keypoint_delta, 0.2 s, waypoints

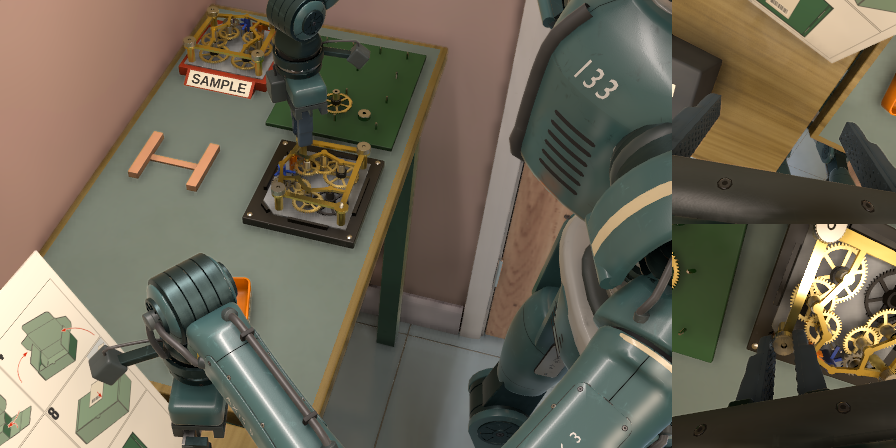R -37 875 995, 3 100 0, 31 -1 -95, 18. L -113 803 464, 0 100 0, 3 0 100, 110. Base. Camera 940, 1 73 68, 100 -1 0

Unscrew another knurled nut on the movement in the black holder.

R501501501497501509503500488 L500500500 B500500500
